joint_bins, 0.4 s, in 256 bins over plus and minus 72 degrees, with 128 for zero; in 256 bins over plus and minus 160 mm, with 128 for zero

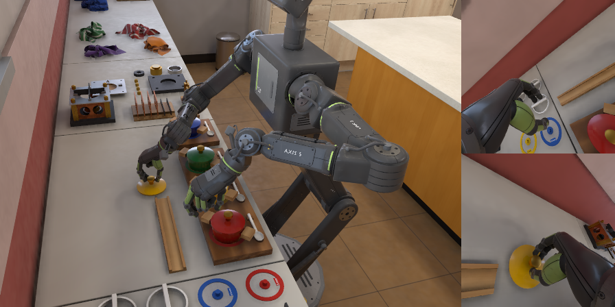R joints 42 17 -68 98 8 -101 90, 474 -65 44, -1 0 -100, 88 -48 -1, 25, tips 14 26 124, 24 67 125, 6 64 125, -10 43 56, -22 41 51. L joints 29 92 -32 134 61 -61 51, 385 337 228, -1 0 -100, -100 1 1, 42, tips 15 -18 124, 24 -75 125, 6 -76 125, -10 -40 66, -21 -39 60. Torso joints 456. Base. Camera 599 1097 936, -28 -78 -56, -95 31 4

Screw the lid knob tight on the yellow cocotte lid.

133 150 121 139 148 173 82 93 129 126 128 128 130 128 128 132 128 128 126 133 128 126 132 128 128 128 128 128 128 128 113 128 128 128 128 128 128 128 128 128 128 128 128 128 128 128 129 128 128 128
